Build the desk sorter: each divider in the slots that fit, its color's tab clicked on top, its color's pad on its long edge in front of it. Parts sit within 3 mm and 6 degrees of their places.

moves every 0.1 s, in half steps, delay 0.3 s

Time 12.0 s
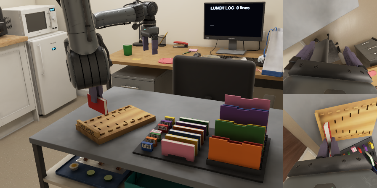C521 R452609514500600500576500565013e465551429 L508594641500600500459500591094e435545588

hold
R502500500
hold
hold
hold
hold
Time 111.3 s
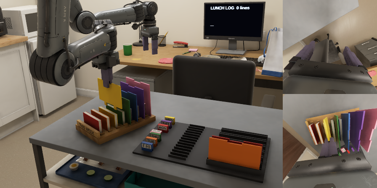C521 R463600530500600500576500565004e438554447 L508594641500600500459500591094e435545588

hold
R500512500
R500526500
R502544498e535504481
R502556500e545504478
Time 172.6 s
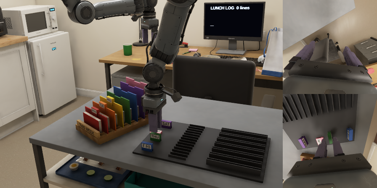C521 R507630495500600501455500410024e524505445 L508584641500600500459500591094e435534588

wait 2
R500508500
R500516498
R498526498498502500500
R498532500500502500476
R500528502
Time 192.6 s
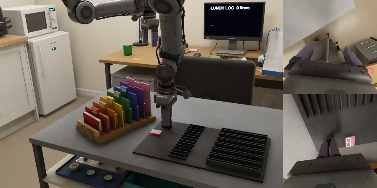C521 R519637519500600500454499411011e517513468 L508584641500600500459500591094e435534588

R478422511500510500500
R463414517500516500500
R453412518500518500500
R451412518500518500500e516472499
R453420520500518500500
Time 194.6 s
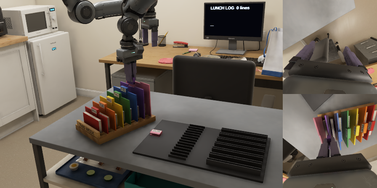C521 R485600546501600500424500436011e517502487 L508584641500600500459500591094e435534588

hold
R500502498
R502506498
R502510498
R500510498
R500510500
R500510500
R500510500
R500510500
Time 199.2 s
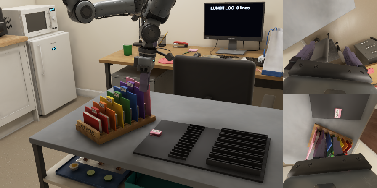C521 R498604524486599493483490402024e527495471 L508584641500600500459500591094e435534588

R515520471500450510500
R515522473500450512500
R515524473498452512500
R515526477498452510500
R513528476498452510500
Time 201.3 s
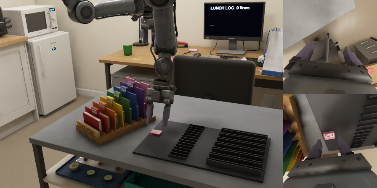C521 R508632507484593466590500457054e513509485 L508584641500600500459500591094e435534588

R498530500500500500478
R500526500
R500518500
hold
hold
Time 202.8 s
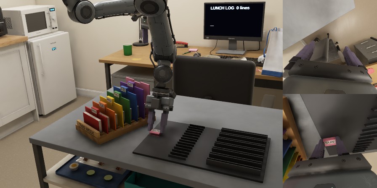C521 R507638506484593467590500456039e506515487 L508584641500600500459500591094e435534588

R498494488543506474500
R493494486545506474500
R491494482545506474500
R491496478545506474500e490498396
R489496476545506474500e472510397
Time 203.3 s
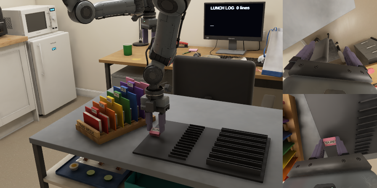C521 R507635503503600498588496452039e519511458 L508584641500600500459500591094e435534588

R489496474545504474500e456524406
R491496474543504472500e441536422
R493496474545506472500e430546439
R493496474545506470500e420552453
R493496474545504470500e409558467
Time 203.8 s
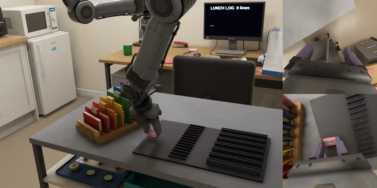C521 R505634497527589536584496446039e515512430 L508584641500600500459500591094e435534588

R493496476545504470500e408560488
R493498480543504470500
R491498484543504472500
R488502488533504479500
R490512492516502489500e425534523
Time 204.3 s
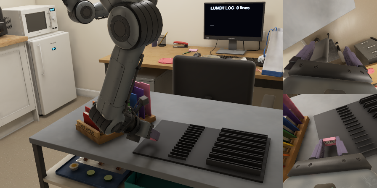C521 R504633490550558565580498440039e494525419 L508584641500600500459500591094e435534588

R496516496e453518514
R498514496
R500510498
R500508500
R498506502500500500515
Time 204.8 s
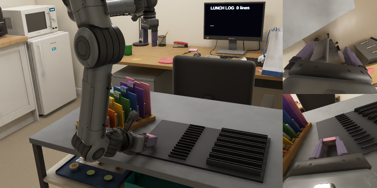C521 R502635487558537573578500438039e473537425 L508584641500600500459500591094e435534588

hold
hold
hold
hold
hold
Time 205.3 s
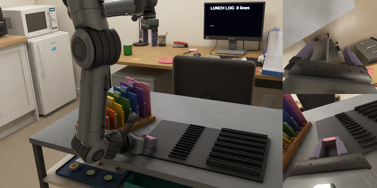C521 R502636487558537573578500438039e471538427 L508584641500600500459500591094e435534588

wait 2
R502480500500500502500
R502462500500504504500
R506466496498512510500
R502480500497520520500
R502488502497524524500
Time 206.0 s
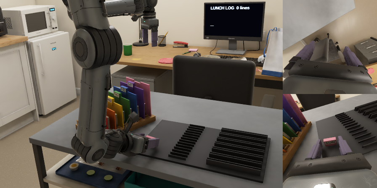C521 R502635488557538573578501438054e473537425 L508584641500600500459500591094e435534588

R504490498497526526470
R504494498497528526500
R504494498497528526500
R500496500497528528500
R502496498497530528500
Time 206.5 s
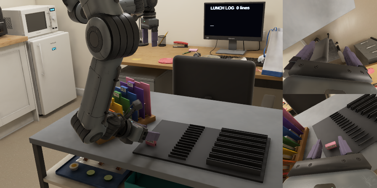C521 R503629487562550560564511424054e482530416 L508584641500600500459500591094e435534588

R502496500497530528500
R502498500497528528500
R502498500497528528500
R502500500497530528500
R502500500497530528500
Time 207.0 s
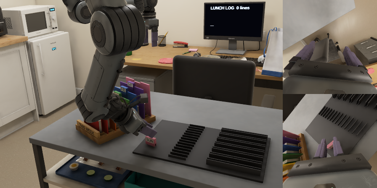C521 R503627487561568541536522409024e486526412 L508584641500600500459500591094e435534588

R500500502497530528500
R500500500497530530500
R498502502497532530500
R498502502495532530500
R496504502495530532500
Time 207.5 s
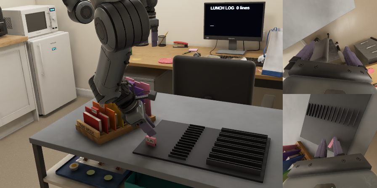C521 R504627487550584523503525403024e488523409 L508584641500600500459500591094e435534588

R496502502497530532500
R496502500497532530500
R494504500497532530500
R494504502497532532500
R496508500495530530500
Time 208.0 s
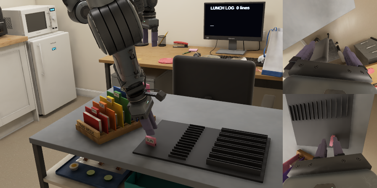C521 R503628487528596508468517407024e484525408 L508584641500600500459500591094e435534588

R496510500495526526500e480530547
R496506502497514516500
R500502502500504506500
hold
hold
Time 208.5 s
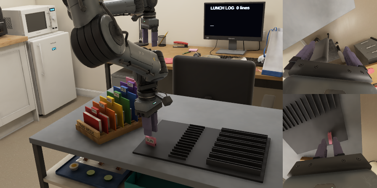C521 R502630487503600500440502420024e474534417 L508584641500600500459500591094e435534588

hold
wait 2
R502508500
R502516500
R500526500500502500500
R500532500500502500476
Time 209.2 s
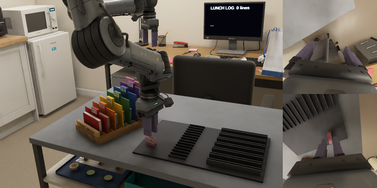C521 R502630488500600500438500421024e474534418 L508584641500600500459500591094e435534588

R500528500
R502516500
R500508500
hold
hold
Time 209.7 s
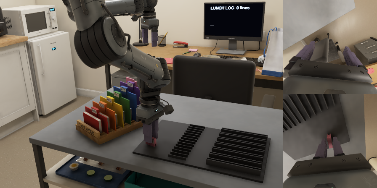C521 R502637487500600500438500422023e475535420 L508584641500600500459500591094e435534588

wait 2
R500492500
R500478500
R500456506
R497438514500502500500
R493426534500504500500
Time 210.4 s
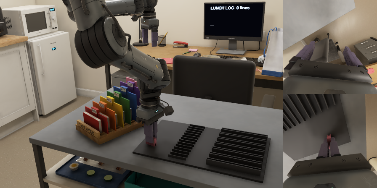C521 R502636488500600500438500422011e475535420 L508584641500600500459500591094e435534588

R490424556500506500500
R489430574498508500500
R489438584498508500500e445542618
R489446584500506500500e405538640
R487454574500506500500e389522638
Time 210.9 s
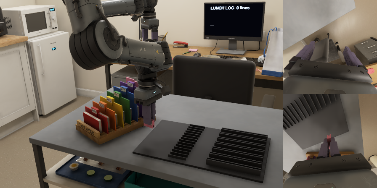C521 R501622493500600500436501423011e471537423 L508584641500600500459500591094e435534588

R485454569498506500500e408504615
R487446576498508500500e439494586
R485444585500508500500e472490563
R484450591500508500500e498492550
R486458596500508500500e519496539
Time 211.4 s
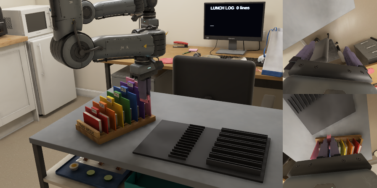C521 R498605516500600500431500428011e449544456 L508584641500600500459500591094e435534588

R484472595500506500500e533498529
R485488583500506500500e541496524
R489506568502506500500
R494518548502504500500
R497522524
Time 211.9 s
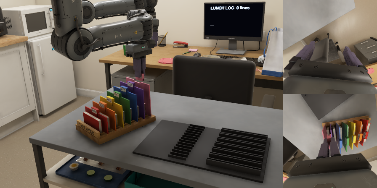C521 R494593540500600499426499433011e449542470 L508584641500600500459500591094e435534588

R498516508
hold
hold
hold
hold
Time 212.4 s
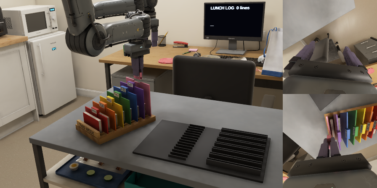C521 R492596551500600500424500435011e458541473 L508584641500600500459500591094e435534588

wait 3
R500502500
R496506498
R496508496
R496510498
R500510500
R500510500
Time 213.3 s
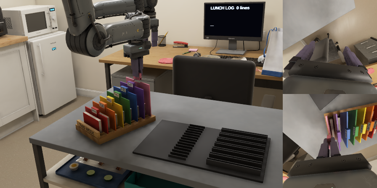C521 R492597551500600500424500435011e458542473 L508584641500600500459500591094e435534588

R500510500
R500510500
R500508502
R502506502
R506506504
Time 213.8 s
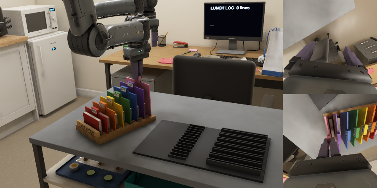C521 R491600551500600500424500435011e459542472 L508584641500600500459500591094e435534588

R504506502
R502506500
R498508498
R498510498
R496514496
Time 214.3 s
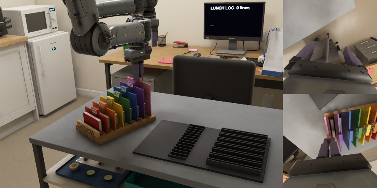C521 R492601552500600500424500435011e461541472 L508584641500600500459500591094e435534588

R496516494
R494520492
R496522492
R494526490
R498500498
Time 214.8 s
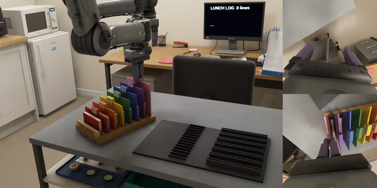C521 R492602552500600500424500435011e462541471 L508584641500600500459500591094e435534588

hold
hold
hold
hold
hold
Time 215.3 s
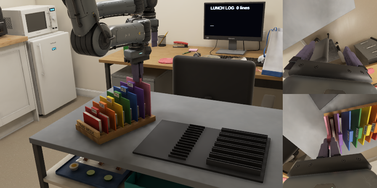C521 R492602552500600500424500435011e461542471 L508584641500600500459500591094e435534588

R500500500500500500513
hold
hold
hold
hold
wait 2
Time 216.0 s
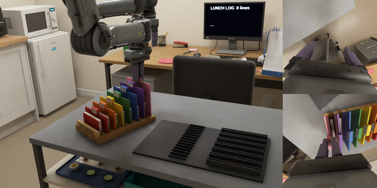C521 R492602552500600500424500435023e461542471 L508584641500600500459500591094e435534588

hold
R500490502
R500478500
R496462496
R488450490
R469448477e444504488
R451452462500500500526e433504471
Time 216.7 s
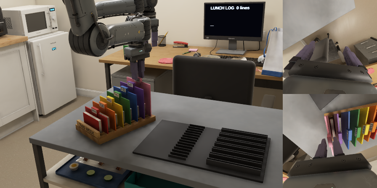C521 R492599551500600500424500435024e460542472 L508584641500600500459500591094e435534588

R440454450e425502463
R434456445
R438462450498500500500
R446468456
R457484464
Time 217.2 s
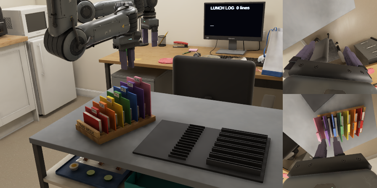C521 R481585542500600501424501436032e444542468 L508584641500600500459500591094e435534588

R467502473e485500463
R483514485e505504468
R494516494e513504478
R500510500
hold
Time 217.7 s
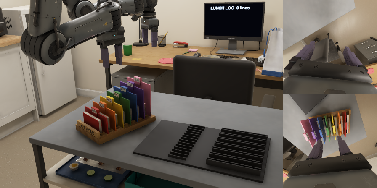C521 R469580532500600500424500436050e431541457 L508584641500600500459500591094e435534588

hold
R500500500
hold
hold
hold
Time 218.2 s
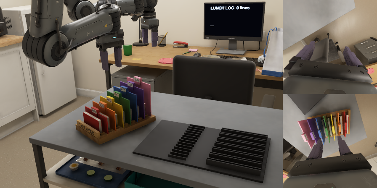C521 R468582532500600500424500435050e433542454 L508584641500600500459500591094e435534588

hold
hold
hold
hold
hold
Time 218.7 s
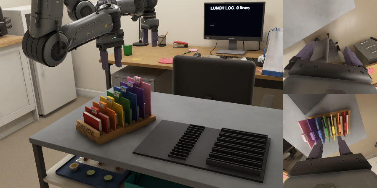C521 R468582532500600500424500435050e433542454 L508584641500600500459500591094e435534588

done
